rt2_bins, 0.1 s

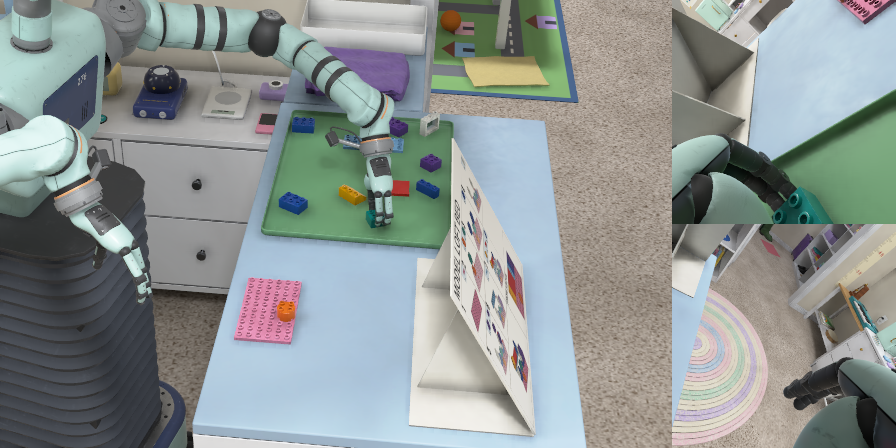R 413 -390 272, 0 0 -100, 93 -38 0, 81, tips 13 -10 103, 18 89 104, 3 90 105. L 620 215 24, 0 0 -100, -58 81 0, 30, tips 13 -17 105, 18 -59 105, 4 -59 105. Base. Camera 1026 -1397 1204, -23 77 -59, 95 31 3

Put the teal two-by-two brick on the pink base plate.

0 128 128 128 128 128 128 0 128 128 128 128 128 128 128 128 128 128 128 128 128 128 128 215 128 122 126 128 132 127 128 130 127 128 128 128
